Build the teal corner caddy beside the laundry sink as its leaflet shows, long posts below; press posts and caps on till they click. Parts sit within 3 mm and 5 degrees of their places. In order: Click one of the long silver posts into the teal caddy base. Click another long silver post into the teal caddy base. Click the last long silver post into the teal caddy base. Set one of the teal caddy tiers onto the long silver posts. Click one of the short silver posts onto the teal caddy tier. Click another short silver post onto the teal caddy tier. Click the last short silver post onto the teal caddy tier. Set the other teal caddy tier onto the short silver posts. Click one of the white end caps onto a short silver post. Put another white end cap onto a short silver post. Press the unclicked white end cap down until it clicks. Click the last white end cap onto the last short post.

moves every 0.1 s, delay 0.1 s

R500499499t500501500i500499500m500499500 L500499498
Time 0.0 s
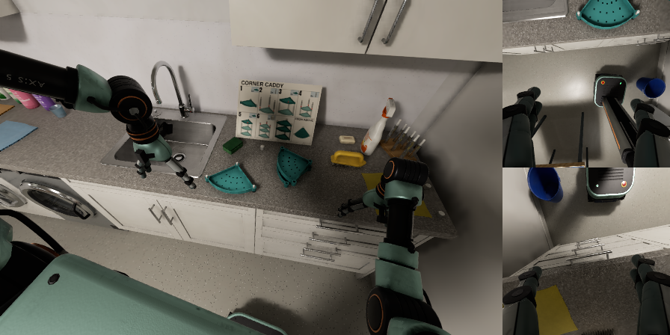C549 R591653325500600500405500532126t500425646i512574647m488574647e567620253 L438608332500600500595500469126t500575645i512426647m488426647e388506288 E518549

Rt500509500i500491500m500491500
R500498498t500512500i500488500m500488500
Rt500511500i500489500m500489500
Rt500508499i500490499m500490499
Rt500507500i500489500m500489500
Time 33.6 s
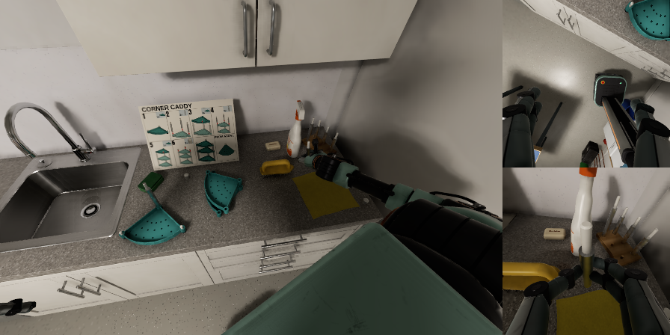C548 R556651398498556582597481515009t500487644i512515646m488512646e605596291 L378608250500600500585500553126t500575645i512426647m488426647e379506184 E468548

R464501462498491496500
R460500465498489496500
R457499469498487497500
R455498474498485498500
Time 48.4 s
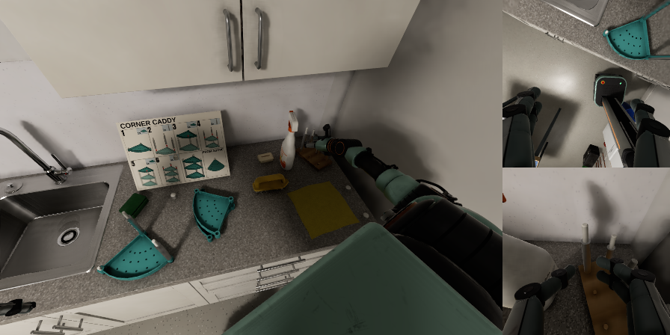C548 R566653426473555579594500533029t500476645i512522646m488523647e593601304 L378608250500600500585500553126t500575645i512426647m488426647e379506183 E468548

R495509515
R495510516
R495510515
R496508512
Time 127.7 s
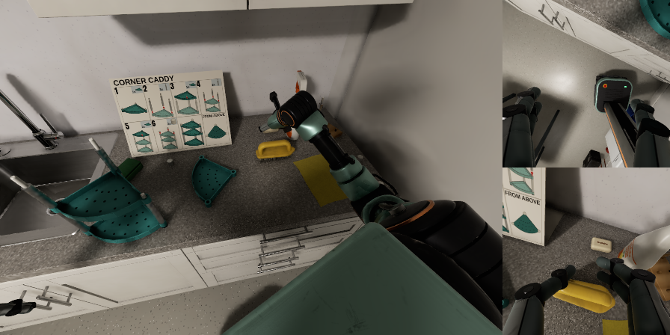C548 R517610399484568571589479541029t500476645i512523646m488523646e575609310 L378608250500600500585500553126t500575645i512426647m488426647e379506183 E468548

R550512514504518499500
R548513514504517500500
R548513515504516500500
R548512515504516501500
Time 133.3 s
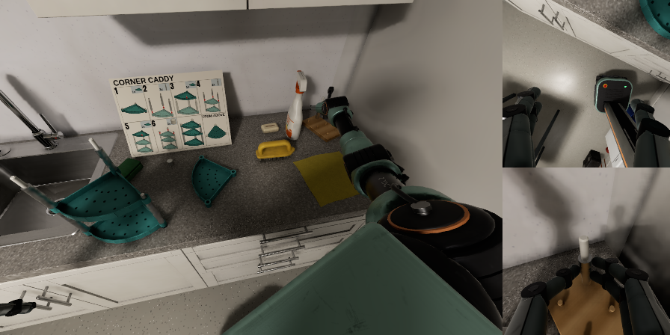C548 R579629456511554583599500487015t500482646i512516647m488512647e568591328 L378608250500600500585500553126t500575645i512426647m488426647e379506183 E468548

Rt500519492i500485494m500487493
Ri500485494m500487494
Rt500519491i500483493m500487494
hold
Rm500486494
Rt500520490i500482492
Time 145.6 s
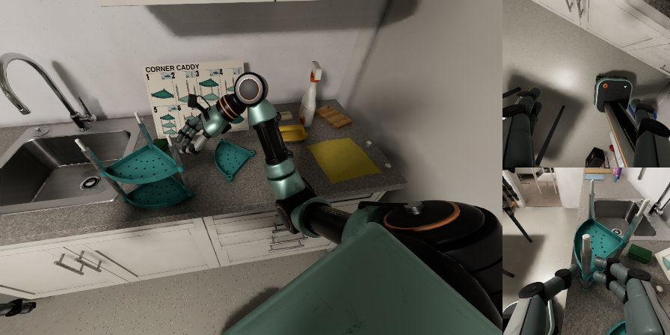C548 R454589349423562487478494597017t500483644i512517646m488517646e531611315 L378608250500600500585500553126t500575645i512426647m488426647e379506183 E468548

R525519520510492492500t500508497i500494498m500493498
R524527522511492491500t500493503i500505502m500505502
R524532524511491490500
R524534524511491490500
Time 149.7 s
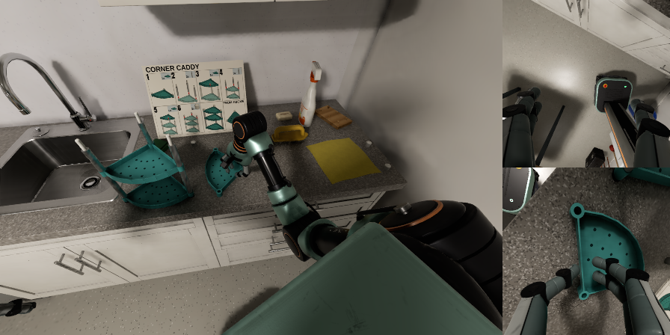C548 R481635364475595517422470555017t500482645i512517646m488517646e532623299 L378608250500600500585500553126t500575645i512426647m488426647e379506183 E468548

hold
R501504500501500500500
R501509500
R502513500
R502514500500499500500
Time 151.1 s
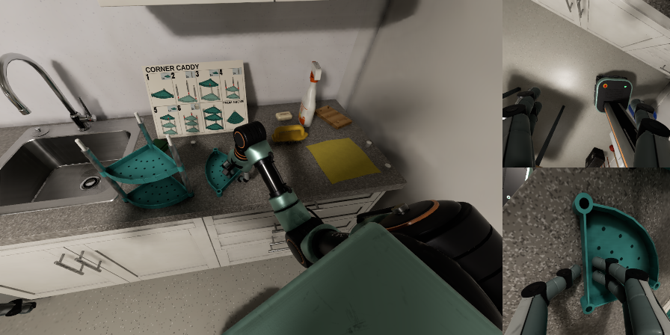C548 R481643365475595517422470554013t500485645i512515647m488515647e533625296 L378608250500600500585500553126t500575645i512426647m488426647e379506183 E468548

Ri500495500m500495500
Rt500497501i500495500m500495500
Ri500495500m500495500
Ri500495500m500495500
Rt500498501i500499500m500499500
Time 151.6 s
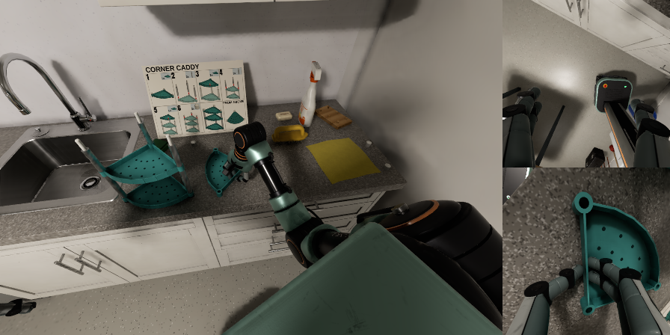C548 R481643365475595517422470554003t500487644i512508647m488508647e534625296 L378608250500600500585500553126t500575645i512426647m488426647e379506184 E468548

Rt500506499i500495498m500495498
Rt500516493i500488494m500488494
Rt500524486i500481489m500481489
Rt500523486i500480489m500481489
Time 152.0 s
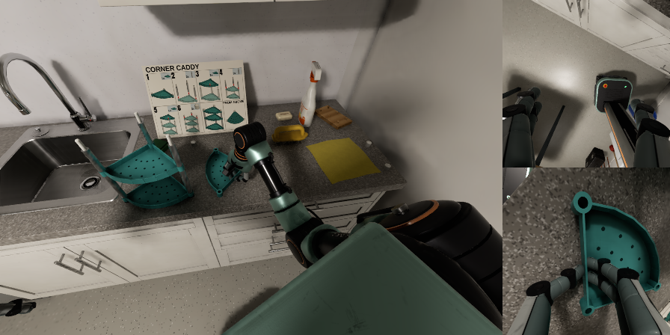C548 R481644365475595517422470554000t500490644i512506646m488506646e534625296 L378608250500600500585500553126t500575645i512426647m488426647e379506183 E468548

Rt500523487m500480489
Rt500522488
R501497499
R501487499
R501477499
R501473500
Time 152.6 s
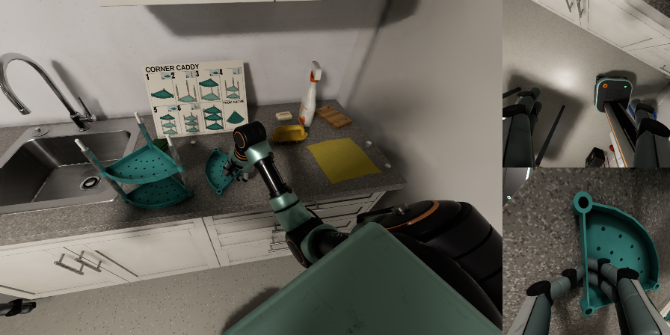C548 R481640364475595517422470555000t500491643i512505645m488505645e533624297 L378608250500600500585500553126t500575645i512426647m488426647e379506183 E468548

R501475500
R501485499
hold
hold
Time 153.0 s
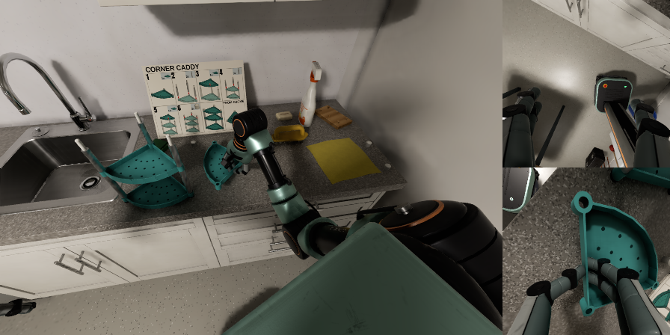C548 R481633364475595517422470555000t500491643i512505645m488505645e531622300 L378608250500600500585500553126t500575645i512426647m488426647e379506183 E468548

hold
R493497505500496500500
R486496510500492499500
R483495513500489499500
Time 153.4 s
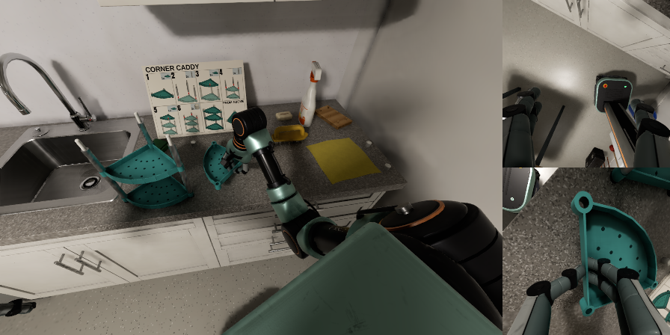C548 R479632365475595517420470553000t500491643i512505646m488505645e530621301 L378608250500600500585500553126t500575645i512426647m488426647e379506183 E468548

R482495513500486499500
R479495515500484499500
R476495517500483499500
R475495517500483499500
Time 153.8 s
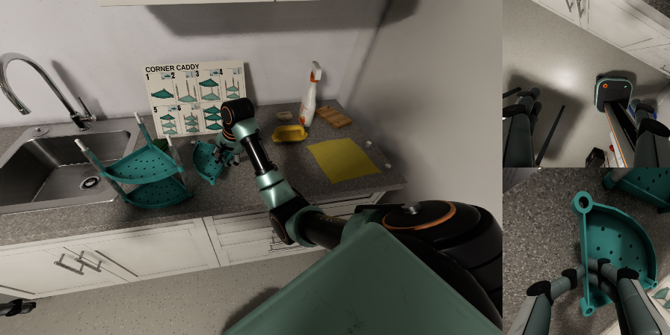C548 R471631372475596511411472535000t500491643i512505646m488505645e522615307 L378608250500600500585500553126t500575645i512426647m488426647e379506183 E468548

R475495516501484499500
R478496513501485499500
R482496511501486499500
R486496510500489499500
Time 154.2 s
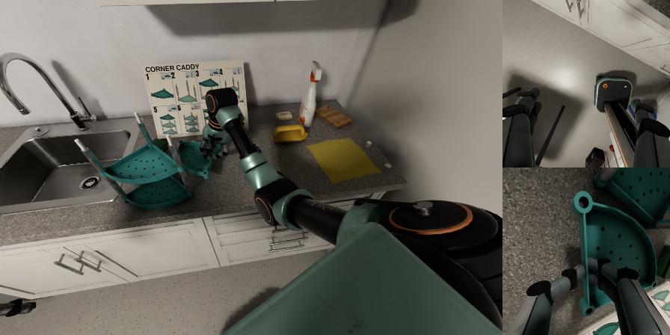C548 R460630379475597504404475512000t500491643i512505646m488505645e513605314 L378608250500600500585500553126t500575645i512426647m488426647e380506183 E468548

R488496509500493500500
R493497505501496500500
hold
hold
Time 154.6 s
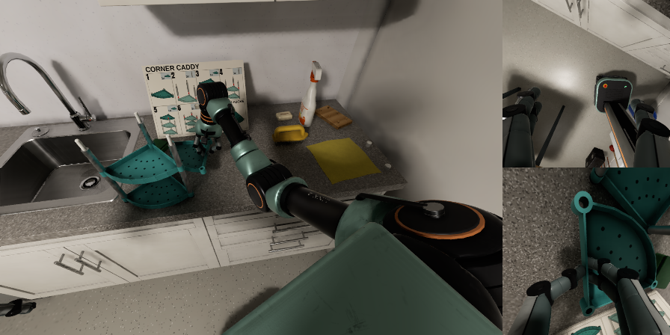C548 R454629382477597501403477500000t500491643i512505646m488505645e508597318 L378608250500600500585500553126t500575645i512426647m488426647e380506183 E468548

hold
hold
hold
R501496499e500495501 L501496499e500495503
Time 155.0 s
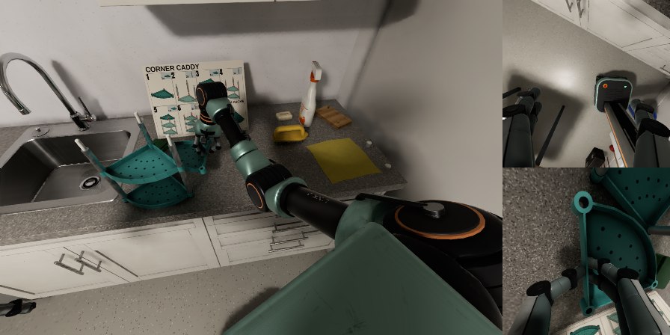C548 R454629382476597501403476500000t500491643i512505646m488505646e508597318 L378608250500600500585500553126t500575645i512426647m488426647e379506183 E468548

R501490499e500490501 L501491499e500490503
R502485499e500484502 L501486499e500484503
R502480499e500479502 L502480498e501479503
R502476499e500476502 L502476498e501476502
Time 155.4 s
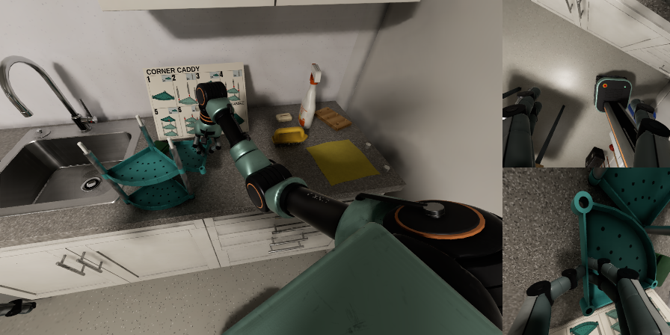C548 R454629382476597501403476500000t500491643i512505646m488505646e508596318 L378608250500600500585500553126t500575645i512426647m488426647e380505183 E468548

R501471499e499474503 L501472499e502474501
R501472500e499475503 L501473499e502475502
R501476500e499477502 L501476499e502476503
R502480499e500479501 L501479498e501479503
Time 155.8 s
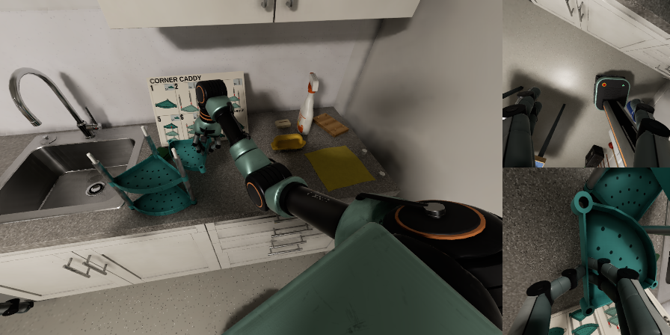C548 R454627382476597502403476500000t500491643i512505646m488505645e508597318 L378607250500600500585500553126t500575645i512426647m488426647e380506182 E468548

R501478499e500478501 L501478499e500478503
R501479499e500477501 L502479499e500477504
R502479499e500477501 L502479498e500477504
R502477499e500477502 L501477498e500477503
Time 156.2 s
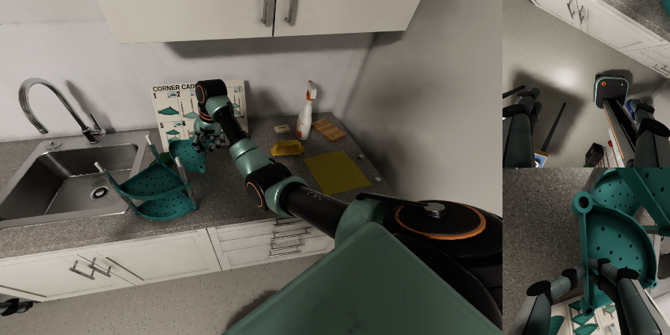C548 R454627382476597501403476500000t500491643i512505646m488505646e508597318 L378607250500600500585500553126t500575645i512426647m488426647e380506182 E468548

R502476499e500476502 L501477499e501477503
R501478499e500477502 L501479499e501477504
R501478499e500477502 L501478498e501477503
R501477499e500477502 L501478498e501477503
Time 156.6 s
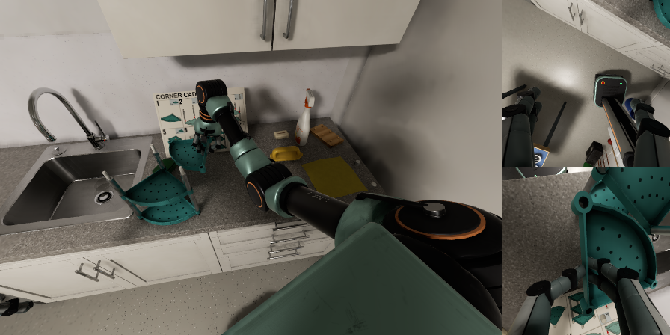C548 R454627382476597501403476500000t500491643i512505646m488505646e508596318 L378607250500600500585500553126t500575645i512426647m488426647e380505182 E468548

R502478499e500478502 L502479499e501478503
R502480499e500479502 L502480499e501478504
R502480499e500478501 L502480499e500479504
R502483499e500479501 L501483498e499479505
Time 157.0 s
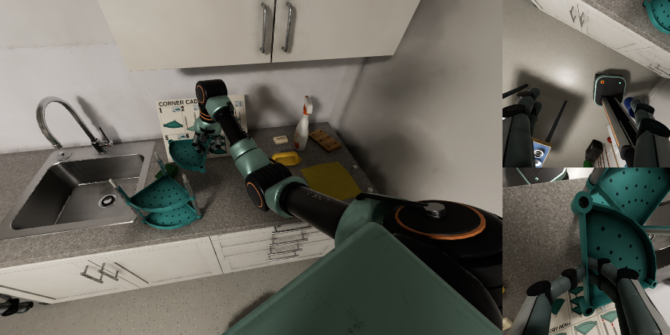C548 R454627382476597501403476500000t500491643i512505646m488505646e508597318 L378607250500600500585500553126t500575645i512426647m488426647e380506182 E468548

R501488499e500482500 L501488498e498483506
R501494499 L501494499
L502497499
R502498500
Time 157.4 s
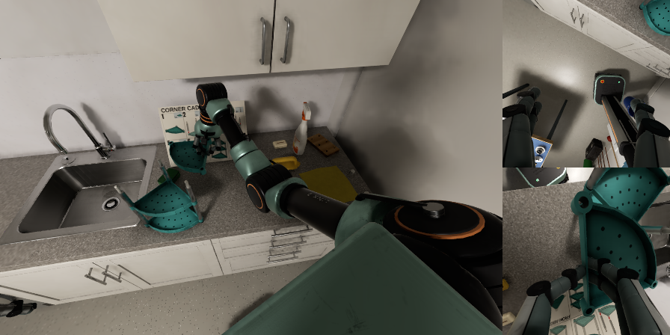C548 R454629382476597501403476500000t500491643i512505646m488505646e508598318 L378609250500600500585500553126t500575645i512426647m488426647e379506183 E468548

hold
hold
R499492497500496501500
R497485496500492502500
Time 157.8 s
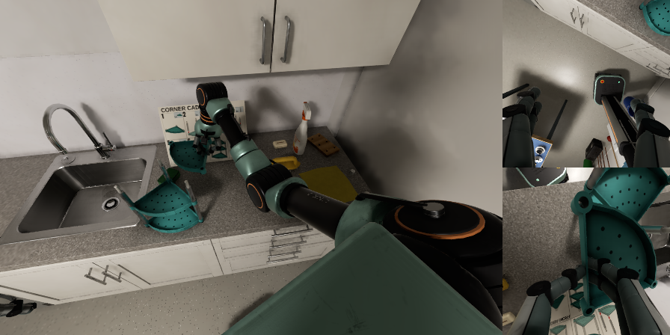C548 R454629382476597501403476500000t500491643i512505646m488505646e509597318 L378608250500600500585500553126t500575645i512426647m488426647e380506183 E468548

R500476501500488502500
R502471506500485503500
R491471504500483503500
R477478497500483503500
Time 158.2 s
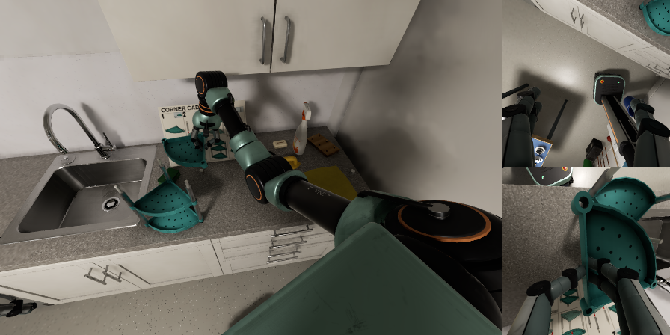C548 R453620383474596497405474483000t500491643i512505646m488505646e508592322 L378608250500600500585500553126t500575645i512426647m488426647e380506183 E468548

R465483487500482503500
R461489478499482503500 L500499498
R464494472499482503500
R472497470499483502500
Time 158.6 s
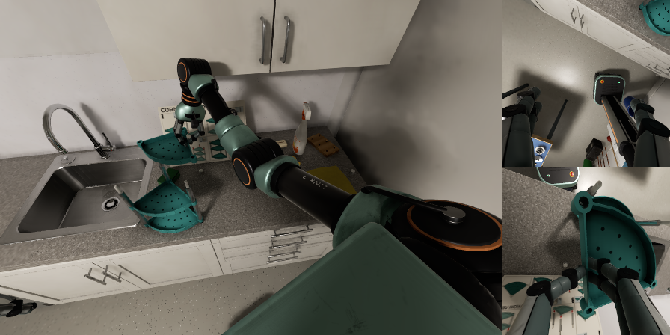C548 R439613378472595489414470458000t500491643i512505646m488505646e500580322 L378608250500600500585500553126t500575645i512426647m488426647e380506182 E468548

R481500470499483501500
R488502471498483501500
R492507475498483501500
R496511480498485501500
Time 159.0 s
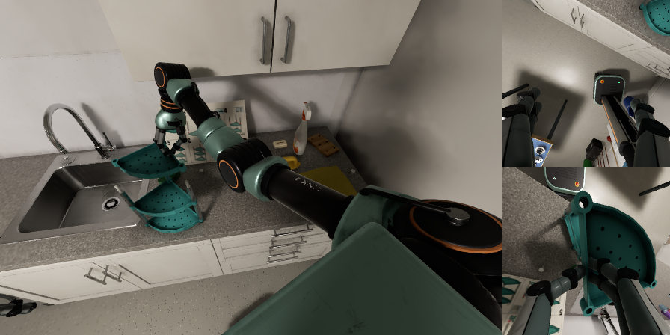C548 R428614364475594478431467436000t500491643i512505646m488505646e493578317 L378608250500600500585500553126t500575645i512426647m488426647e380506183 E468548

R499515487499490501500
R501516495499495501500
R502510498
R503502500500500500500
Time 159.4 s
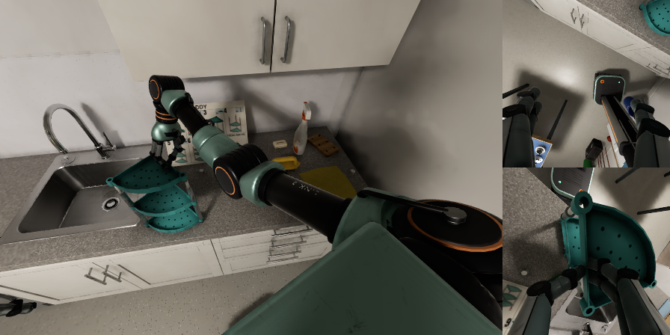C548 R427620360478594474440466428000t500491643i512505646m488505646e492580316 L378608250500600500585500553126t500575645i512426647m488426647e380506183 E468548

hold
hold
hold
hold
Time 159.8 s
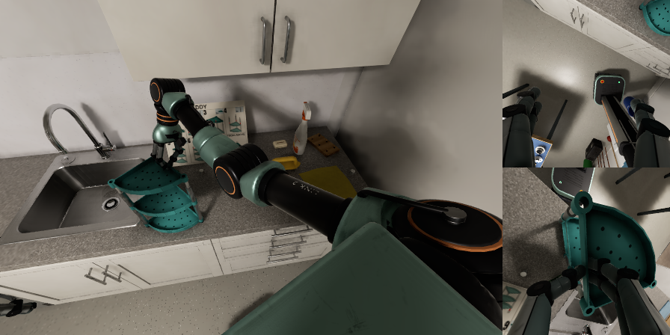C548 R427621360478594474440466428000t500491643i512505646m488505646e492580316 L378608250500600500585500553126t500575645i512426647m488426647e380506183 E468548

hold
R503498499
hold
hold
hold
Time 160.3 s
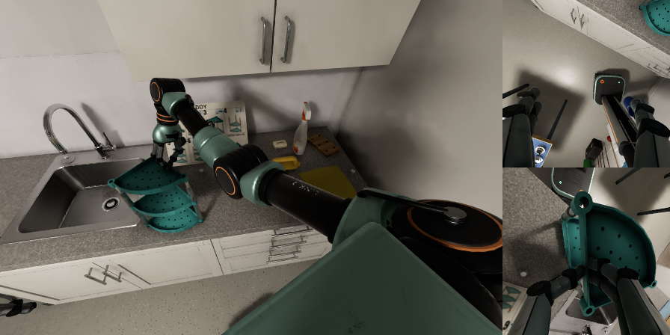C548 R427621360478594474440466428000t500491643i512505646m488505646e492580316 L378608250500600500585500553126t500575645i512426647m488426647e380506183 E468548

hold
R503500500499500502500
R504501500
R503503499500500501500
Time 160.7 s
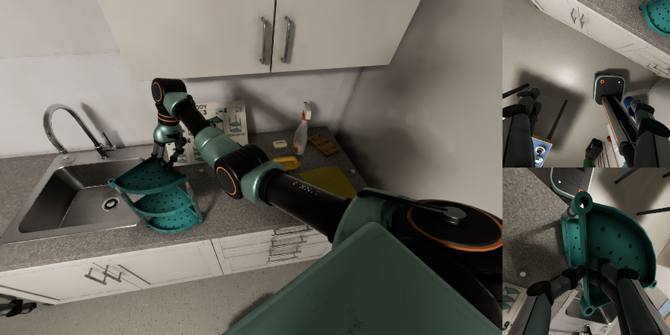C548 R427621360477594473440465428000t500491643i512505646m488505646e493580316 L378608250500600500585500553126t500575645i512426647m488426647e380506183 E468548

R502504499501500500500
R502504498501500499500
R502503498
R502504499
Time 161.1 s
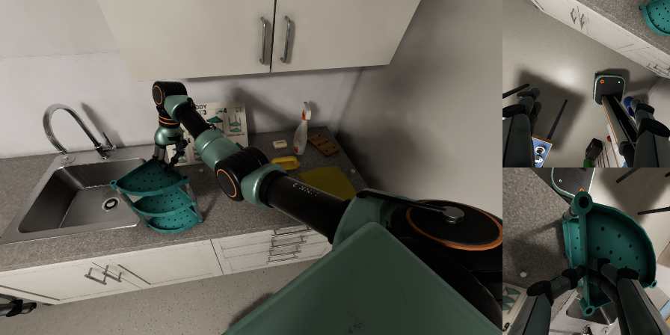C548 R427623360478594474440466428000t500491643i512505646m488505646e493582316 L378608250500600500585500553126t500575645i512426647m488426647e380506183 E468548

R503504499
R503503499501500500500
R502503500
R502504499
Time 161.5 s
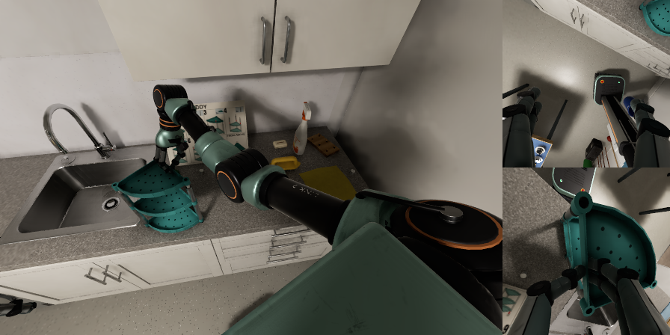C548 R427626360478594475440467427000t500491643i512505646m488505646e493583315 L378608250500600500585500553126t500575645i512426647m488426647e380506183 E468548

R502504499
R502504499
R503503499
R503504499
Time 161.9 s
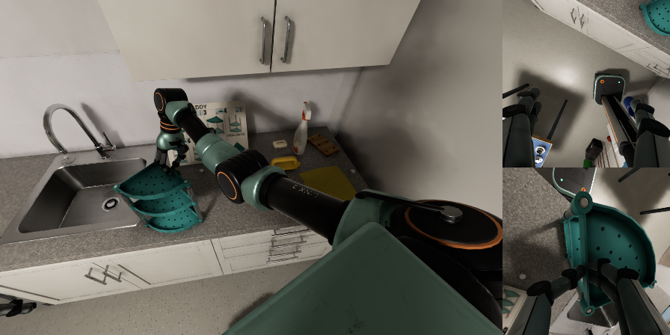C548 R427628360478594475440467427000t500491643i512505646m488505646e493583315 L378608250500600500585500553126t500575645i512426647m488426647e380506183 E468548

R502504499
R502504499
R502502499
hold
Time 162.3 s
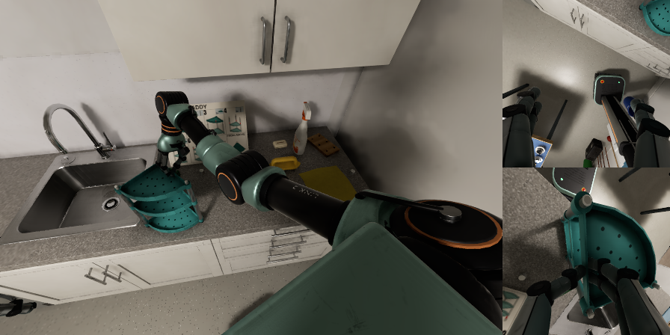C548 R427630360478594475440467427000t500491643i512505646m488505646e493584315 L378608250500600500585500553126t500575645i512426647m488426647e380506183 E468548

hold
Rt500516492i500484492m500484492
Rt500506498i500494498m500494498
Rt500499500i500501500m500501500
Rt500498500i500502500m500502500
Rt500497499i500503499m500503499
Rt500496499i500504499m500504499
Rt500493501i500509500m500509500
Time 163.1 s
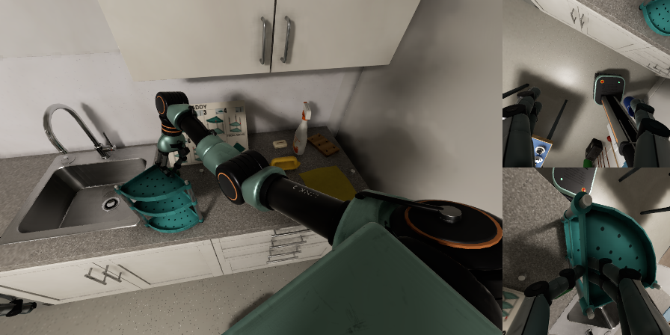C548 R427630360478594475440467427003t500488643i512508646m488508646e493584315 L378608250500600500585500553126t500575645i512426647m488426647e380506183 E468548

Ri500508501m500508501
Rt500497502
hold
R503497499t500495501i500506500m500506500
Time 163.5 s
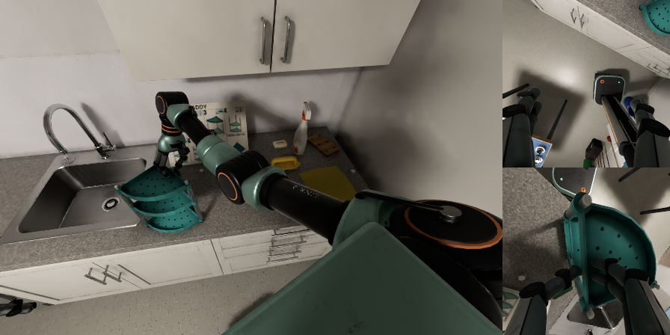C548 R427630360478594475440467427016t500482645i512516646m488516646e493584315 L378608250500600500585500553126t500575645i512426647m488426647e380506183 E468548

R503486499t500493500i500508500m500508500
R503477499500501500500t500493500
R505480500500507500500
R509489501499514500500
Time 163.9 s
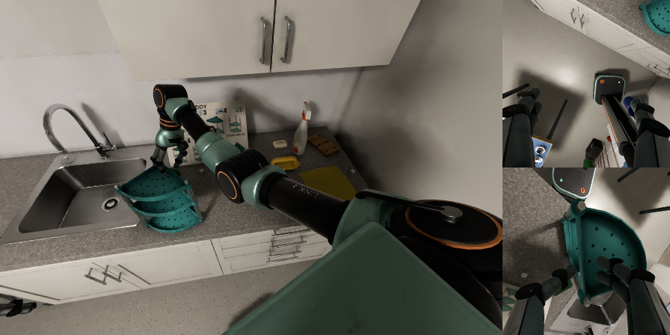C548 R428624360477594476439467428030t500476645i512523646m488523646e493583315 L378608250500600500585500553126t500575645i512426647m488426647e380506183 E468548

R515496504499518499500
R519499506500518499500
R522501508500518499500
R524503509500518499500
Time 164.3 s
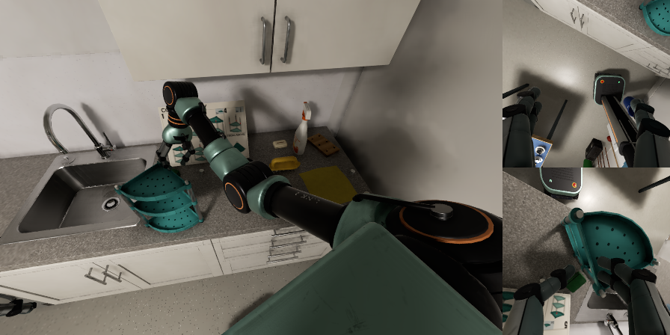C548 R434623363473594482422467447032t500475645i512524646m488524646e496590313 L378608250500600500585500553126t500575645i512426647m488426647e380506183 E468548

R526505509500518499500
R527506509501518499500
R528506510501519499500
R529507511500518499500
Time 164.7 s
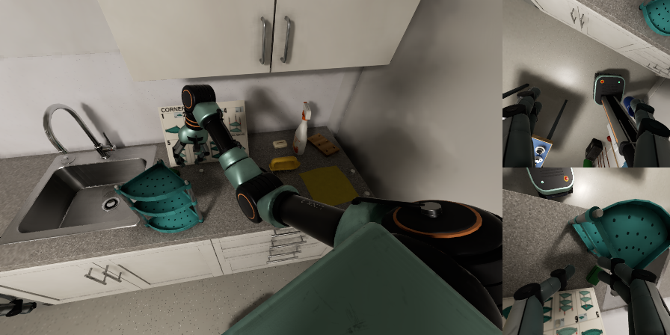C548 R444625367470595491410469471032t500475645i512524646m488524646e503599312 L378608250500600500585500553126t500575645i512426647m488426647e380506183 E468548

R530508511500518499500
R530509512501519499500
R530510512501518499500
R531510511500518499500
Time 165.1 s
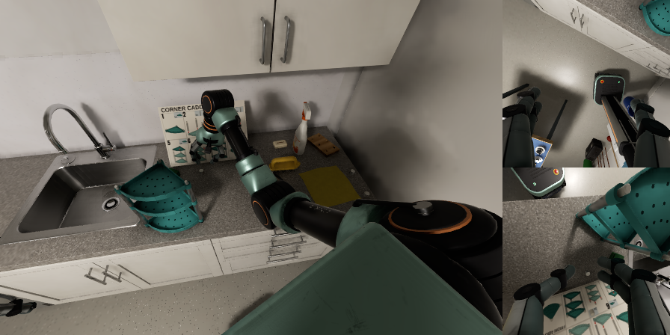C548 R457629373470595500405470498032t500475645i512524646m488524646e512606311 L378608250500600500585500553126t500575645i512426647m488426647e380506183 E468548

R532511511500519499500
R532511511501518499500
R532512512501518499500
R532513512500518499500
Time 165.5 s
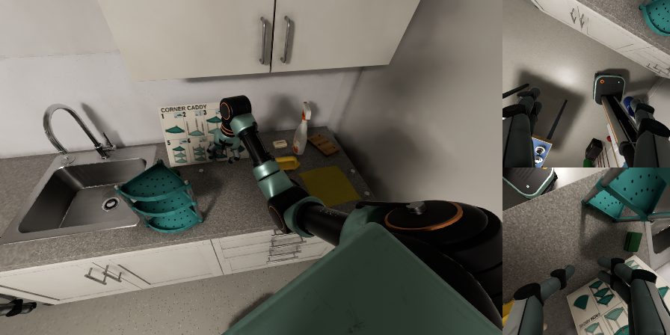C548 R470634378473596509407472524032t500475645i512524646m488524646e522612311 L378608250500600500585500553126t500575645i512426647m488426647e379506183 E468548

R533514512500519499500
R533514512501519499500
R533514511501518499500
R533515511500518499500
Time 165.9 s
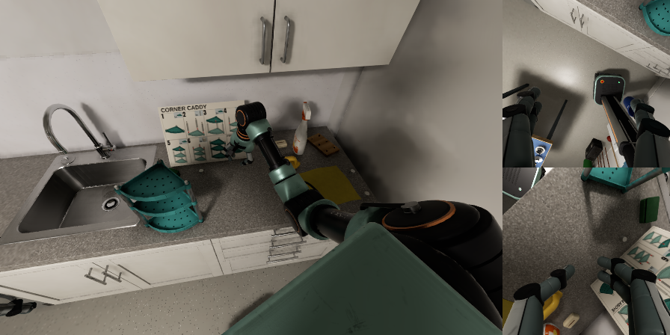C548 R484641384478596517417473549032t500475645i512524646m488524646e533615311 L378608250500600500585500553126t500575645i512426647m488426647e379506183 E468548

R533516511500518499500
R533517512500518499500
R533518511500518499500
R534519511501519499500
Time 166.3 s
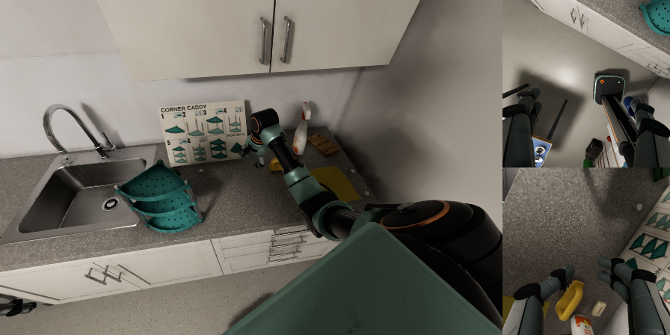C548 R500649390485596522436474572032t500475645i512524646m488524646e545616310 L378608250500600500585500553126t500575645i512426647m488426647e379506183 E468548

R534519510501519499500
R534518510500518499500
R534519510500518500500
R534520509500518500500
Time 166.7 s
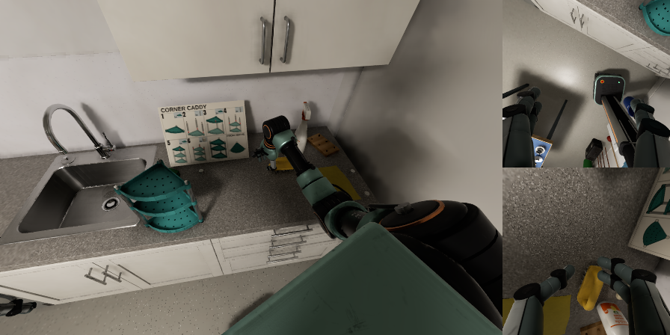C548 R513657394492597525456475586032t500475645i512524646m488524646e552616310 L378608250500600500585500553126t500575645i512426647m488426647e379506183 E468548

R536521508500519499500
R536520508500519499500
R536519507500518499500
R537519506501518499500
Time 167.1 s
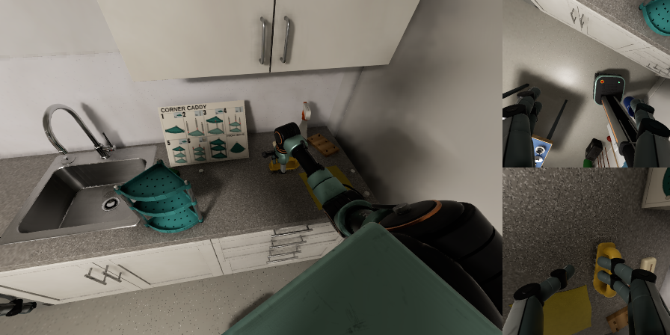C548 R529667399500597525482475595032t500475645i512524646m488524646e558615310 L378608250500600500585500553126t500575645i512426647m488426647e379506183 E468548

R537519504501518500500
R539518503500519500500
R540516502500519500500
R542515501501518500500
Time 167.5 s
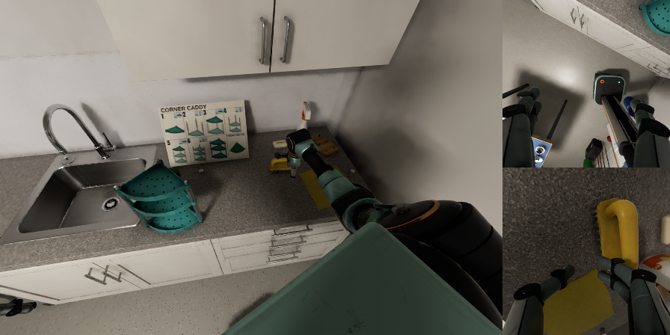C548 R546675401508597524509475596032t500475645i512524646m488524646e564613310 L378608250500600500585500553126t500575645i512426647m488426647e379506183 E468548

R542513498501518500500
R543511495501518500500
R546508493501519501500
R547506490501519501500
